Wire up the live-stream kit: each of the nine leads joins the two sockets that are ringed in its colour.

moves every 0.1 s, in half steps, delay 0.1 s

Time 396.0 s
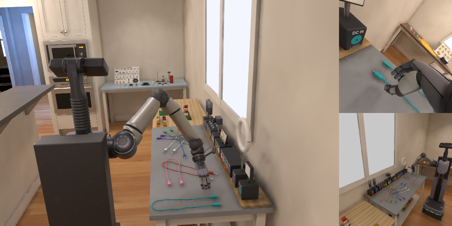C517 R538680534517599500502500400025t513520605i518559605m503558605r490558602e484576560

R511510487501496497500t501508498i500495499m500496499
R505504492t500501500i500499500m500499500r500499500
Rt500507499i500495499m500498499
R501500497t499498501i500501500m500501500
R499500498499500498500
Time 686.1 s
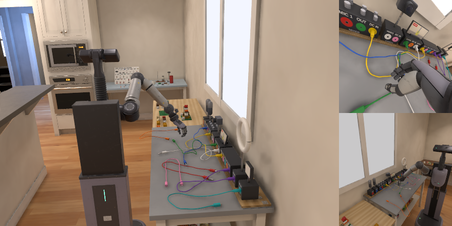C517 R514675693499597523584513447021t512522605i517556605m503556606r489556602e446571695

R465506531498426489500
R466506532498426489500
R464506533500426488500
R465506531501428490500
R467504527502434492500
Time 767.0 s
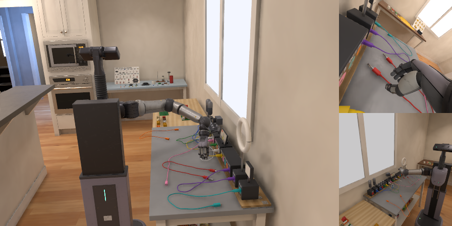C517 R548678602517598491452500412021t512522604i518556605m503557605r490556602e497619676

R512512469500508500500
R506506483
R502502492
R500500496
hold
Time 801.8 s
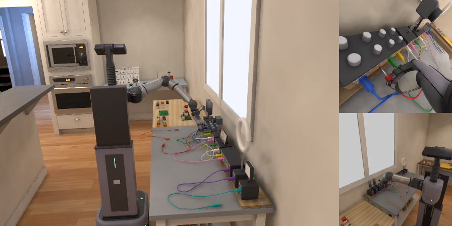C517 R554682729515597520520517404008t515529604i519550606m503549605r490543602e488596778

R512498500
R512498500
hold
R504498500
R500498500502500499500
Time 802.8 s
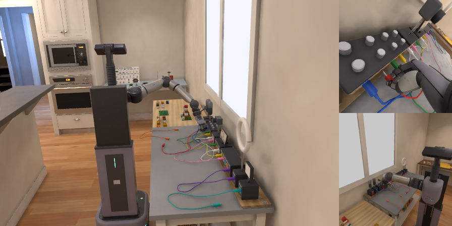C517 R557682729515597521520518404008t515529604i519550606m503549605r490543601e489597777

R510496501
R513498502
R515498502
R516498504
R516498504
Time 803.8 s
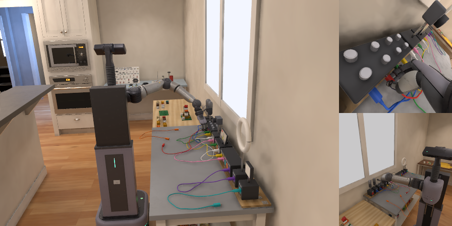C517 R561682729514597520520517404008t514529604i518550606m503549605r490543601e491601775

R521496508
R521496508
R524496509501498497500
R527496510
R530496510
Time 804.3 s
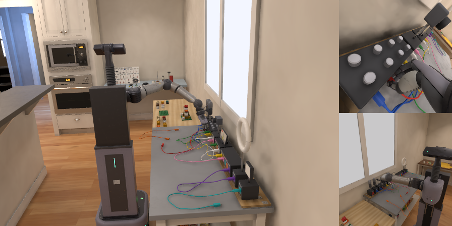C517 R563682729513597520519518403008t512529604i518550606m503549605r490543601e492603774

R535496512
R538496512
R542496515
R505506501500500500500
hold
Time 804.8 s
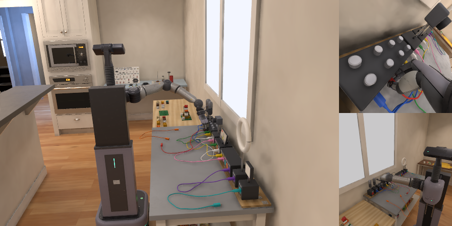C517 R563682729513597520518518403008t511529604i517550606m503549606r489543602e492604774

hold
hold
hold
hold
R501504502
R493504500
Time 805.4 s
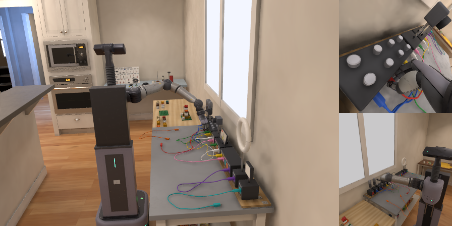C517 R563682729513597520518518403008t512529604i518550606m503549605r490543601e492603774

R492504498
hold
R495502499
Rt502529487m501492496
hold
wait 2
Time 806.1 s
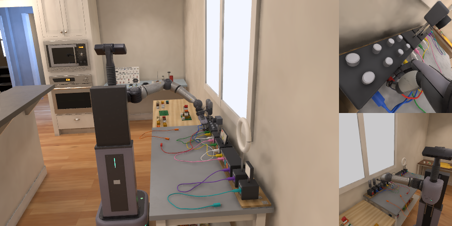C517 R562682729513597520519518403008t514529605i519550606m504548605r490542601e492602775

Re498518508
Re494534517
Re493542520
Rt500522491i498486495m500494497e492540519
R497504499t500508498i499495499m500498499r500499500
Rt500499500i500501500m500501500r500501500
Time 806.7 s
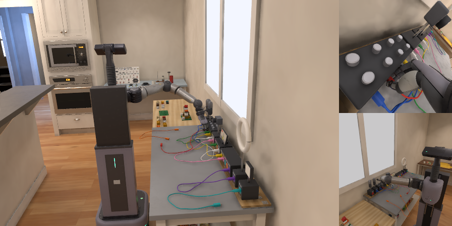C517 R562682729513597520519518403008t513528605i518550606m504549605r490542601e490608778

Rt500498500i501502500m500502500r500502500
R496502500t500498500i501503500m500503500r500504500
R496500500t500497500i501504500m500505500r500505500
R493494500t500495499i500505499m500506500r500509500
R479482496t499497499i499503499m499507500r500510501
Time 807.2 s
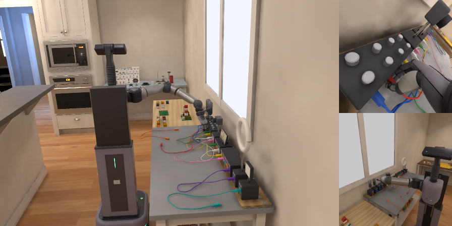C517 R562683729513597520519518403016t513524605i519554606m504551605r490547601e490608779

R463466489t499499500m499507501
R435448474497498499500
R413440459493498497500r500502500
R397444441491496496500m500499500e466438525
R394458421487494494500m500498500e478442506
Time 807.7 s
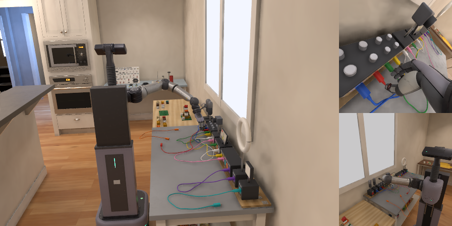C517 R551674724514597519520516403023t513522605i518556605m503559606r490556602e485598784

R405474401487494494500e499448479
R419486385488492496500
R434496374487492498500m500499500
R442502372487492498500
R449504381487494498500
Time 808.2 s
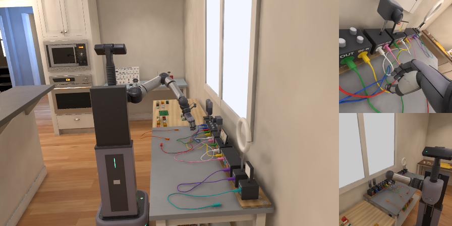C517 R534670702517598512525507403022t513522605i518556605m503556606r490557602e488589774

R457502397489494497500
R468502424
R477500446495496499500
R486500464
R492498479497498499500
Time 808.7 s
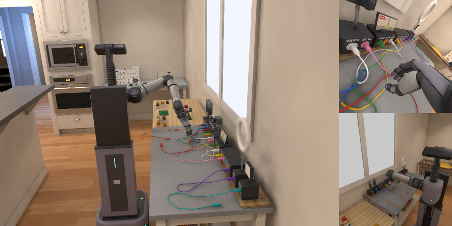C517 R527671684518598506528501404022t513522605i518556605m503556606r490557602e494594767

R494498490
R495498496
hold
hold
hold
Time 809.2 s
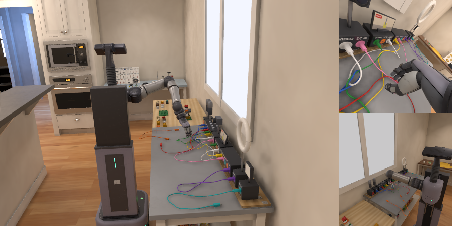C517 R526671681518598506529500404022t513522605i518556605m503556606r490557602e495595766

B498500500
B493500500
B485500500
B476500500
B468500500
B461500500
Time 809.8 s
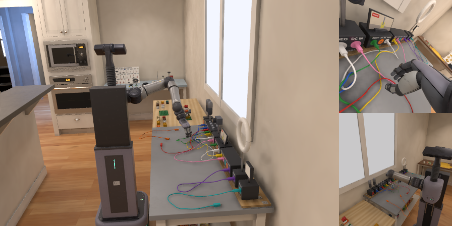C517 R526671674518598505529500404022t513522605i518556605m503556606r490557602e495595756

B455500500
B449500500
B443500500
B438500500
B434500500
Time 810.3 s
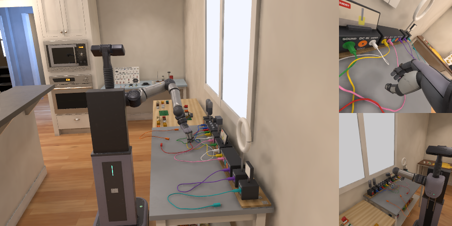C517 R527671648518598506529500404022t513522605i518556605m503556606r490557602e496595728

B432500500
B430500500
B428500500
B427500500
B428500500
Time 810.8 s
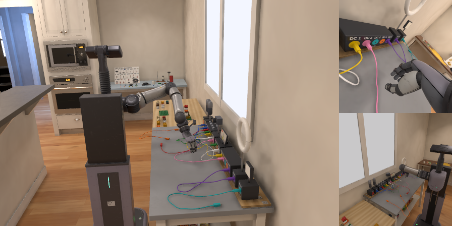C517 R529671614518598506529500404022t513522605i518556605m503556606r490557602e498595698

B430500500
B433501500
B436501500
B440500500
B445499500
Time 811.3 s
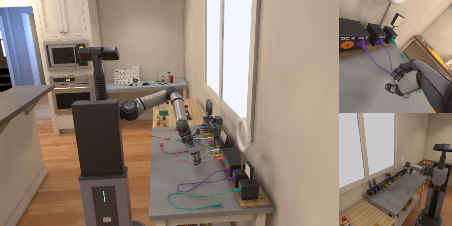C517 R530671573518598506529501404022t513522605i518556605m503556606r490557602e499595655

B451500500
B458500500
B464500500
B472500500
B479500500
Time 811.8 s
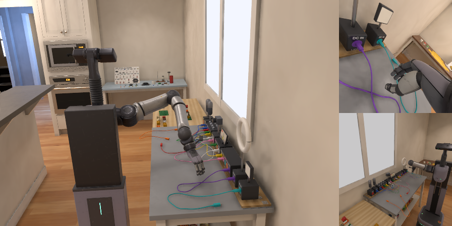C517 R531671550518598506529501404022t513522605i518556605m503556606r490557602e500595633

R499498503 B488500500
hold
hold
hold
hold
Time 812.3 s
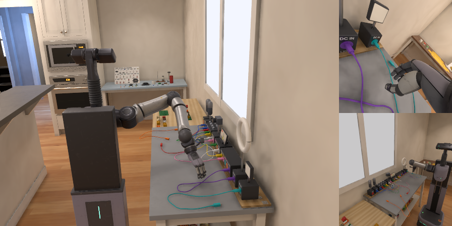C517 R532671546518598506529500404022t513522605i518556605m503556606r490557602e500595630

hold
hold
hold
R497498507
R495498526
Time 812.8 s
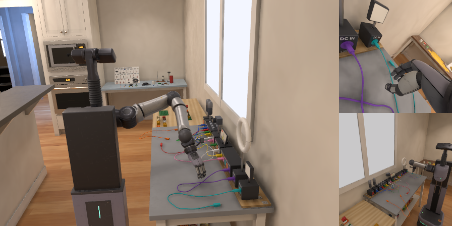C517 R532671546518598506529500404022t513522605i518556605m503556606r490557602e500595630

R492500554500498500500
R491500594500496500500
R487500627500494500500
R484500648500494500500
R481500654500492500500e413438573
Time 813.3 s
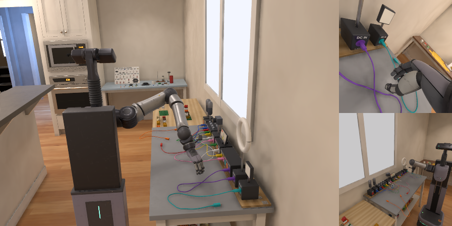C517 R531671562518598506531500405022t513522605i518556605m503556606r490557602e491589643

R481502654e413428553
R482502653500492500500e418418526
R484502652
R484500652500492500500
R485500654
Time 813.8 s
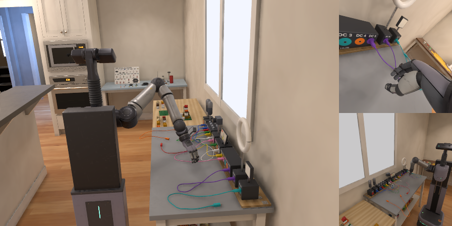C517 R527672594517598507535500406022t513522605i518556605m503556606r490557602e475572648

R485498654500492500500e468446470
R483500655502494499500
R483500655500494500500
R482502656500494500500
R482502653500492500500e494506513
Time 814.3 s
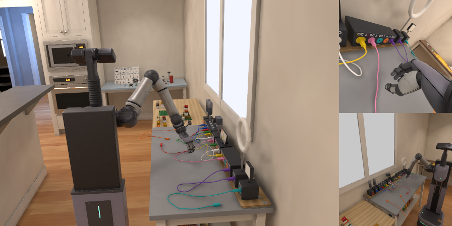C517 R524673626518598507540500408022t513522605i518556605m503556606r490557602e470565644

R482502653502492499500e493516523
R477502652502490499500e491522531
R458504644500476500500e477520535
R437508629501462502500e456514540
R415512607501444502500e433504540
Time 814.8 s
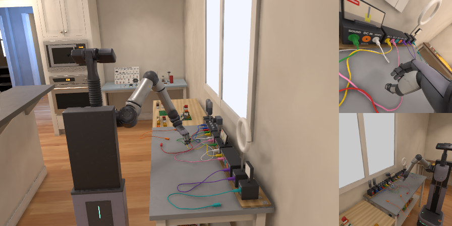C517 R519673658517598509549499413022t513522605i518556605m503556606r490557602e466568651

R400514586501434502500
R392516572502426499500
R390516566502424499500
R389516564500424500500
R391516563498426501500e378512522
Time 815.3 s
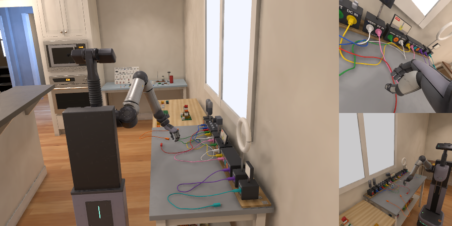C517 R501676675512598515581499441022t513522605i518556605m503556606r490557602e450568657

R401514557499432503500
R415512549501442502500
R435508535501456502500e425516503
R452506524500468500500e458510500
R470504516500480500500e487502498
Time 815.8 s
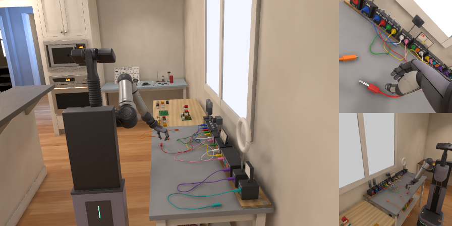C517 R480679687503598519599500486022t513522605i518556605m503556606r490557602e425572660

R481502511500488500500e501498497
R490500506500494500500e511496498
R493498504500496500500e515494498
Re512494500
hold
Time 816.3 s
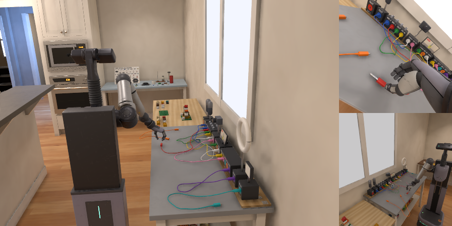C517 R477680689501598519600500494022t513522605i518556605m503556606r490557602e427571660

hold
hold
hold
R503522505500498500500
R507546512501494502500
R508560514
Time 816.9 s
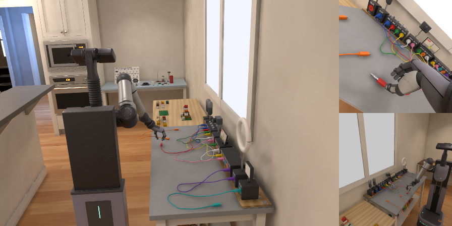C517 R477682690501598519600500495022t513522605i518556605m503556606r490557602e427574662

R506558510
R502544503502498499500
R500530500502498499500
R497516499
hold
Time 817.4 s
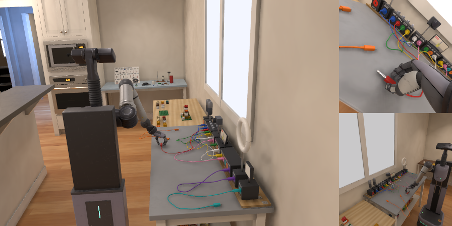C517 R478692691500598519600500498022t513522605i518556605m503556606r490557602e429582667

hold
R499500498
hold
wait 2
R497500499t500506500i500496501m500495500r500495500
R497502499
